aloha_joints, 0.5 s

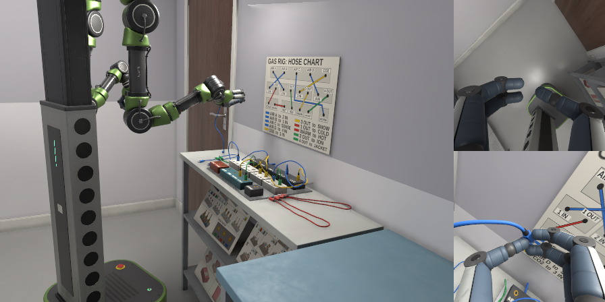R joints 22 -9 126 47 -75 19, 582 -296 1166, 99 -10 -13, -1 -82 58, 0, tips 0 -9 130, 12 11 131, -12 1 127. L joints 26 -14 140 27 -109 100, 358 341 1058, 11 33 -94, 48 -84 -24, 16, tips 0 17 130, 12 -16 131, -12 -16 130. Torso joints 744. Base. Camera -692 -1406 1334, 71 66 -24, 69 -72 3
[0.449, -0.247, 2.450, 0.474, -1.909, 1.750, 0.13, 0.000, 0.017, 0.130, 0.012, -0.016, 0.131, -0.012, -0.016, 0.130, 0.378, -0.152, 2.206, 0.812, -1.304, 0.338, 0.00, 0.000, -0.009, 0.130, 0.012, 0.011, 0.131, -0.012, 0.001, 0.127, 0.744, 0.000, 0.000, 0.000]

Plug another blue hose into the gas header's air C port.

[0.449, -0.247, 2.451, 0.474, -1.909, 1.749, 0.13, 0.000, 0.018, 0.130, 0.012, -0.016, 0.131, -0.012, -0.015, 0.131, 0.638, -0.099, 2.102, 1.025, -1.521, 0.619, 0.00, 0.000, -0.003, 0.127, 0.012, -0.004, 0.119, -0.012, 0.000, 0.126, 0.744, 0.000, 0.000, 0.000]
